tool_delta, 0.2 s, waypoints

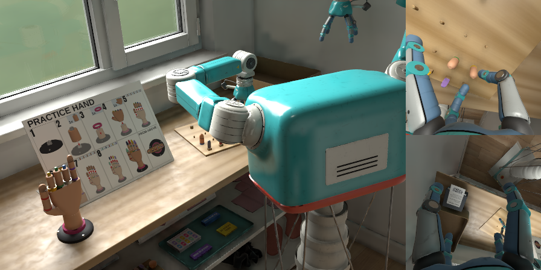R 468 469 1643, 0 100 0, -94 0 -35, 126, tips 0 -73 123, 72 0 123, 0 72 123, -72 0 123. L 113 729 1554, -1 100 0, -20 0 98, 28, tips 0 21 123, 96 0 108, 0 -20 123, -96 0 108. Base. Camera 797, -3 46 89, 100 7 0

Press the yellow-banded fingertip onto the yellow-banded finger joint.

R500500500 L499500517500500500501t500499500i499500501m500500500r500500500 B500500500
